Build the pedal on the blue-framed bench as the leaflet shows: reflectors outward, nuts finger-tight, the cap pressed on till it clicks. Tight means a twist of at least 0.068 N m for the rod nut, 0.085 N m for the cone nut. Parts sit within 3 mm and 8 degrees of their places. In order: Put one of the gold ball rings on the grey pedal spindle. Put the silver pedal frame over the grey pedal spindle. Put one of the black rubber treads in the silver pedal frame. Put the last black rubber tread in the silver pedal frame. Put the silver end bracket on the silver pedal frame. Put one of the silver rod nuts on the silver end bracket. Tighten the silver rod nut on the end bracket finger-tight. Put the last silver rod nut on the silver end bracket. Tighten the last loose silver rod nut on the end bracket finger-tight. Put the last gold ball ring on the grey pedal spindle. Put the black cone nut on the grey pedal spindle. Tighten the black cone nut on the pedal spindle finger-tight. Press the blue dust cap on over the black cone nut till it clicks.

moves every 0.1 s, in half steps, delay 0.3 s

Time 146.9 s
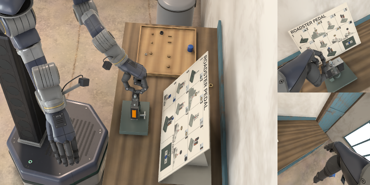C552 R452805433500600500536500407096t515488623i521606624m504606625r487607622l472604602e429821489 L503849518502596472402507520000t517465606i523446609m506455563r490457556l478458551e449828608

Lt501495498i498506496
Lt500501500i500501500
Lt500502500i500499500
Lt500503500i501497500
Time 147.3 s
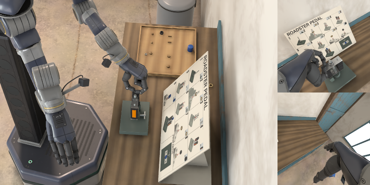C552 R452805433500600500536500407096t515488623i521606624m504606625r487607622l472604602e429821489 L503849518501596471403508521000t517465606i523446609m506455563r490457556l478458551e449828608

Lt500504500i501495500
Lt500504500i501494500m500500501r500501501l500500501
Lt500501500i498494499m500501505r500502504l501502503
Lt500499500i495496499m500501506l501502506
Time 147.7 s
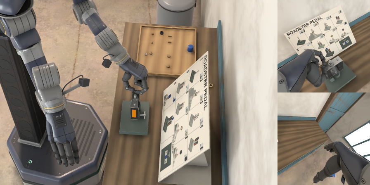C552 R452805433500600500536500407096t515488623i521606624m504606625r487607622l472604602e429821489 L503849518501596471403508521003t517468606i524443609m506455563r490457556l478458551e449828608

Lm500500506r500501506l500501503
Li497500500m500500506r500501505l501502503
L498502500518490503500i498501500m500500505r500501504l501502503
L498506500548472507500r500500502
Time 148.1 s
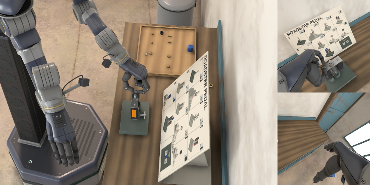C552 R452805433500600500536500407096t515488623i521606624m504606625r487607622l472604602e429821489 L503849518501596471403508521006t517468606i520438608m506456569r490459561l478460556e449828608

L498504500552470505500m500500502r500500502
L498498500528484502500l500499501
hold
L498498506500500500500
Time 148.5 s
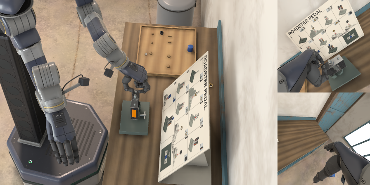C552 R452805433500600500536500407096t515488623i521606624m504606625r487607622l472604602e429821489 L503850519500600497400500507006t517468606i518438608m506456574r490460565l479462558e456822595

L498498506
hold
L492498506
L483496517
